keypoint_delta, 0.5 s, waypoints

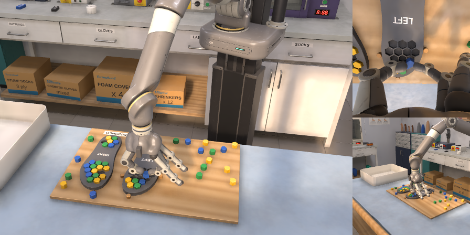R -88 806 862, 4 100 -1, 99 -4 -16, 12, tips 0 -21 158, 30 120 161, 0 15 161, -30 114 166. Base. Camera 862, 1 56 83, 100 -1 0

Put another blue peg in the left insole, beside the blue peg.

R502511499513500499488501503t500502499i500501500m500497499r500506495 B500500500
